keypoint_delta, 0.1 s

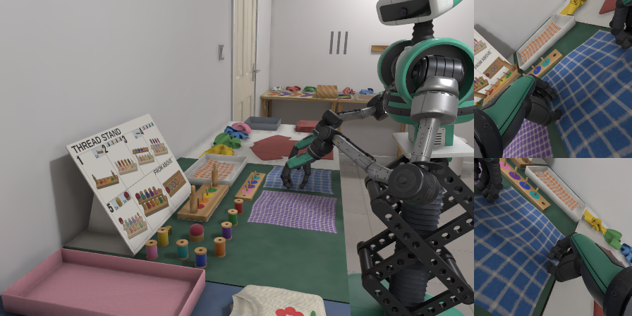R 268 482 1434, -2 100 -4, -100 -1 8, 13, tips 16 38 122, 21 61 124, 4 71 125, -13 63 122, -28 65 109. L 214 481 1234, 0 100 5, 93 2 -36, 26, tips 15 -27 125, 21 -67 126, 4 -69 126, -12 -68 121, -28 -69 109. Base. Camera 496, 0 30 95, 100 -1 0

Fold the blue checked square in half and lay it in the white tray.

R501504499508500500499501500t500497501i500500500m500494500r500499500l500499500 L501504499489500504514501495t501490497i500507498m500504498r500507500l500506500 B500500500
